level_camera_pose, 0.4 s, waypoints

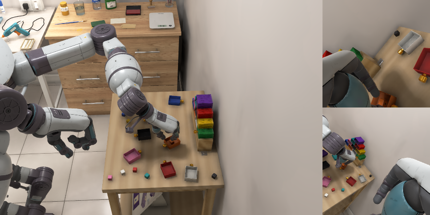R -222 626 506, 0 100 1, 89 0 46, 11, tips 21 35 153, 23 80 154, 9 54 92. L 20 976 847, 9 97 24, -99 6 15, 7, tips 21 -39 153, 24 -78 155, 9 -54 93. Base. Camera 1834, 0 69 72, 100 1 0
R445656376500600501589500546011t500500500i500500500m500500500 L505744462509597524401506515007t500500500i500500500m500500500 B500500500

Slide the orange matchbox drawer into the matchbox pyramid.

R444656376500600500588500547012 L502745460532592524425509566007
